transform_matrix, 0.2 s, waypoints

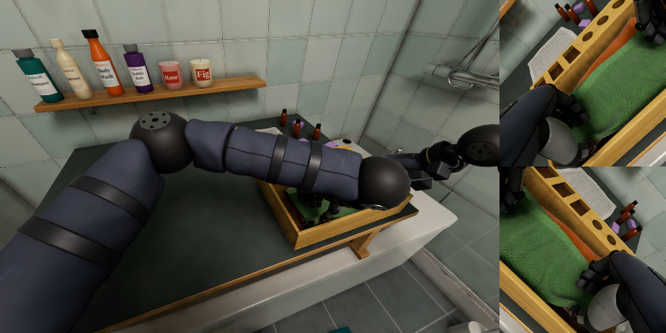R 487 -347 81, -1 -1 -100, 86 52 -2, 27, tips 14 26 125, 21 67 125, 4 68 125, -13 69 122, -28 70 109. L 422 -175 80, -1 0 -100, -99 -13 1, 27, tips 15 -26 125, 21 -68 126, 4 -68 125, -13 -69 122, -28 -71 109. Base. Head 0 40. Camera 135 0 461, 76 0 -64, 0 -100 0
right matrix: -0.517 0.856 -0.015 0.487 0.856 0.517 -0.008 -0.347 0.000 -0.017 -1.000 0.081; gripper: 0.027; thumb: 0.014 0.026 0.125; index: 0.021 0.067 0.125; middle: 0.004 0.068 0.125; ring: -0.013 0.069 0.122; little: -0.028 0.070 0.109
left matrix: 0.132 -0.991 -0.014 0.422 -0.991 -0.132 0.002 -0.175 -0.003 0.013 -1.000 0.080; gripper: 0.027; thumb: 0.015 -0.026 0.125; index: 0.021 -0.068 0.126; middle: 0.004 -0.068 0.125; ring: -0.013 -0.069 0.122; little: -0.028 -0.071 0.109
base: 0.000 0.000 0.000
head: -0.001 0.701

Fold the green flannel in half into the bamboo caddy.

right matrix: -0.517 0.856 -0.015 0.486 0.856 0.516 -0.008 -0.347 0.000 -0.017 -1.000 0.081; thumb: 0.015 0.027 0.125; little: -0.028 0.071 0.109
left matrix: 0.132 -0.991 -0.013 0.421 -0.991 -0.132 0.002 -0.175 -0.003 0.013 -1.000 0.080
head: 0.001 0.703
